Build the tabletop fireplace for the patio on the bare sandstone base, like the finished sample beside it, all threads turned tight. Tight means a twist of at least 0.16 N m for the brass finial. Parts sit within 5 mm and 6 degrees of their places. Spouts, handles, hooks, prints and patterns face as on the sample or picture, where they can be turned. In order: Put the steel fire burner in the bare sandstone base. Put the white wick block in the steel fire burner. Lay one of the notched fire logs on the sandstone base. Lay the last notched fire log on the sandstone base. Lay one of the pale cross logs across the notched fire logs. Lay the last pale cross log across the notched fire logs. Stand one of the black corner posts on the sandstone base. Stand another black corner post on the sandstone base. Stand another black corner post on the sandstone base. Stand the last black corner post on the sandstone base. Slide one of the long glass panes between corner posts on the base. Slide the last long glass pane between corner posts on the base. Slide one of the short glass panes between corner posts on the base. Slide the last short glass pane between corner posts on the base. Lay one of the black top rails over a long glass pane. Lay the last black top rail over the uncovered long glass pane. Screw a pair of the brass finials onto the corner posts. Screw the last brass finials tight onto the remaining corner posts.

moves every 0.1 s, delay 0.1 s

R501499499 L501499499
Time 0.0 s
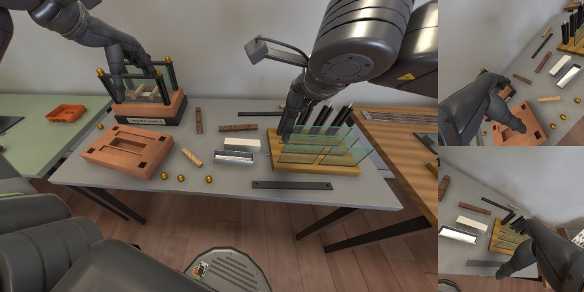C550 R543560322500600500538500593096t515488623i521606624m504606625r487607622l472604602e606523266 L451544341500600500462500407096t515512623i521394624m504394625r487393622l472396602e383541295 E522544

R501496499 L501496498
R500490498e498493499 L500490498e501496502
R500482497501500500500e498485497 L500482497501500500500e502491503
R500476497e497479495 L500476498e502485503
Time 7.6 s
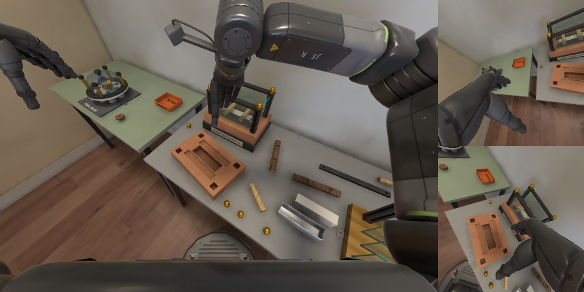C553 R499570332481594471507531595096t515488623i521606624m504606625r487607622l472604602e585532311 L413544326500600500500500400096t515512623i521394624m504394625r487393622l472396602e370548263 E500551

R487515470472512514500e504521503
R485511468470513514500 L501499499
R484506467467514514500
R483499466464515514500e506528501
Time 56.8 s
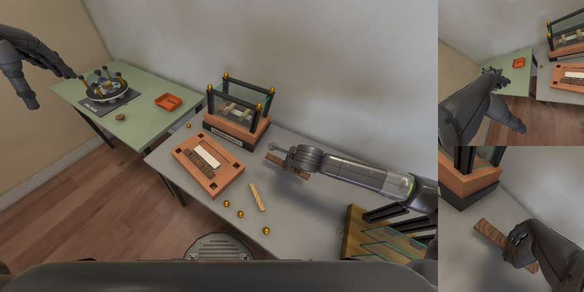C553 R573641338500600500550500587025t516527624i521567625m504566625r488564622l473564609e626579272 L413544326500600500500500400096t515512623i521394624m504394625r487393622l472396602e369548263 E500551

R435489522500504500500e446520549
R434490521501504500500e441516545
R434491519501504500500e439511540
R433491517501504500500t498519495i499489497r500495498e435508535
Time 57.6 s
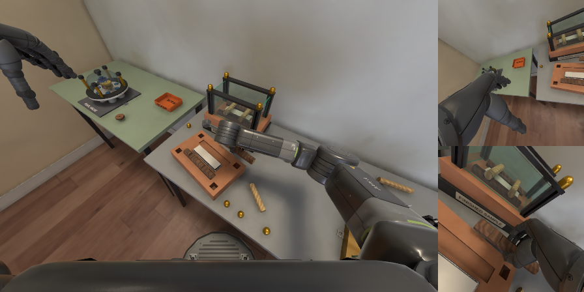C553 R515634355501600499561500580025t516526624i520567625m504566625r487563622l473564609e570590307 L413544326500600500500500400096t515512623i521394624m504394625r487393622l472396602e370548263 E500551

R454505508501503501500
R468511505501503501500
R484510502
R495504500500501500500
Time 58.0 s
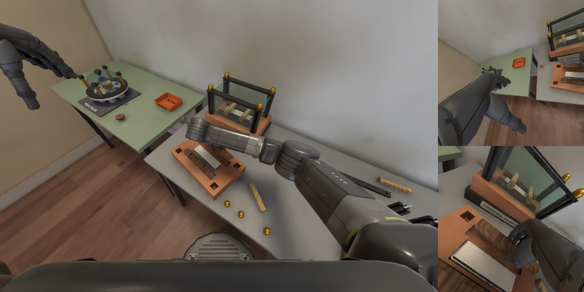C553 R499637358500600500564500577025t516526624i520567625m504565625r487563622l473564609e556590308 L413544326500600500500500400096t515512623i521394624m504394625r487393622l472396602e370548263 E500551

hold
hold
hold
hold
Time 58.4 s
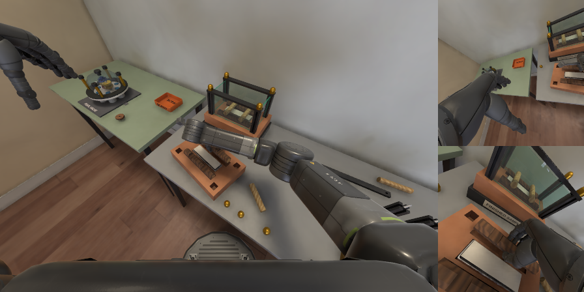C553 R497638358500600500565500576025t516526624i520567625m504565625r487563622l473564609e553590307 L413544326500600500500500400096t515512623i521394624m504394625r487393622l472396602e370548263 E500551

hold
R501498498
hold
R502498498
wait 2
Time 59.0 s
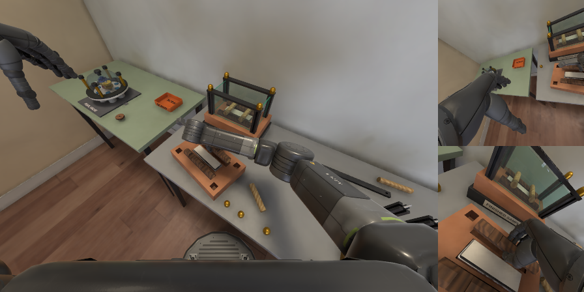C553 R497638358500600500565500576025t516526624i520567625m504565625r487563622l473564609e554590307 L413544326500600500500500400096t515512623i521394624m504394625r487393622l472396602e370548263 E500551

hold
R500502499
R500506499501499501500
R500508499
R501507499
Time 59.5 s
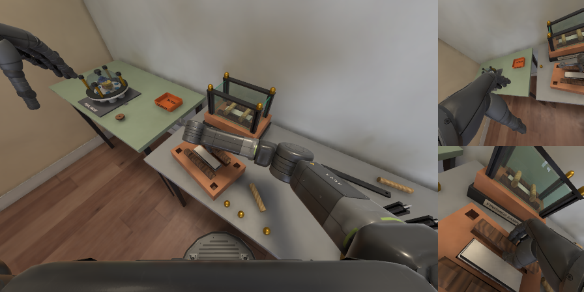C553 R497640358500600500564500576025t516526624i520567625m504565625r487563621l473564609e554591307 L413544326500600500500500400096t515512623i521394624m504394625r487393622l472396602e370548263 E500551

R501505499
R501504499
R500503499
R500502498
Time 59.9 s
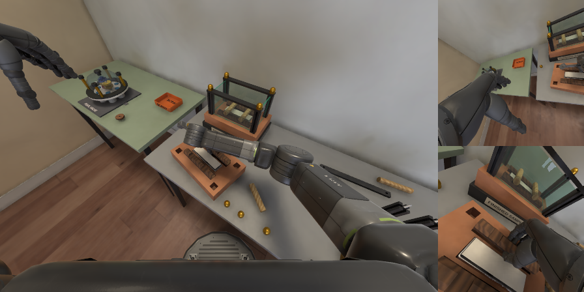C553 R497643358499600501564500577025t516526624i520567625m504566625r487563622l473564609e554592306 L413544326500600500500500400096t515512623i521394624m504394625r487393622l472396602e370548263 E500551

hold
R501499499
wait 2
Rt498515496i500492498m501497499r501497499
Rt499505499i500497500m500499500r500499500
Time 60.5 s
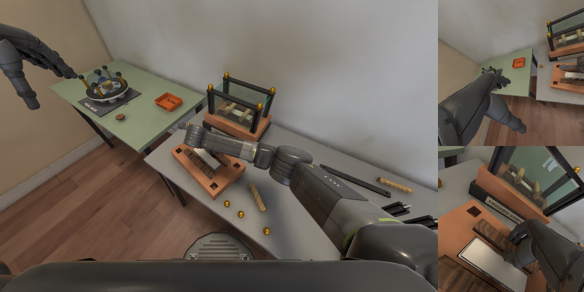C553 R497644358499600500564500577025t515526624i520567625m504566625r487563622l473564609e554593306 L413544326500600500500500400096t515512623i521394624m504394625r487393622l472396602e370548264 E500551

Rt500499500i500501500m500501500r500501500
Ri500501500r500501500l500502500
R501498499t500498500i500502500m500502500r500502500l500503500
R501495498t500497500i500502500m500502500r500503500l500504500
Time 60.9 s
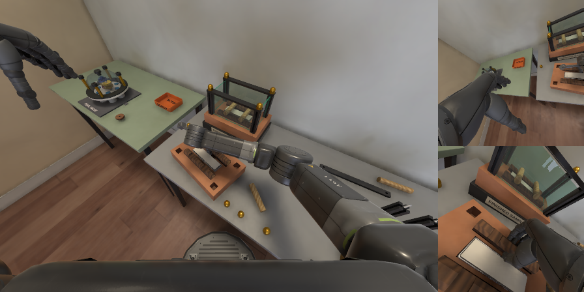C553 R497644358499600500564500577028t516525624i521569625m504567625r487565622l473564610e554593306 L413544326500600500500500400096t515512623i521394624m504394625r487393622l472396602e370548263 E500551

R501491499t500495500i500504500m500505500r500506500l500506500
R501488499m500504500r500507500l500509500
R501484499t500498500i500501500
R501481499
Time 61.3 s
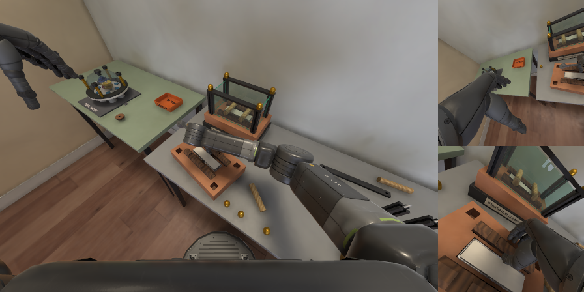C553 R497640358499600501564500577037t515521624i521573626m504572625r487572622l473573610e554591307 L413544326500600500500500400096t515512623i521394624m504394625r487393622l472396602e370548264 E500551

R501486499
hold
Ri500501500
hold
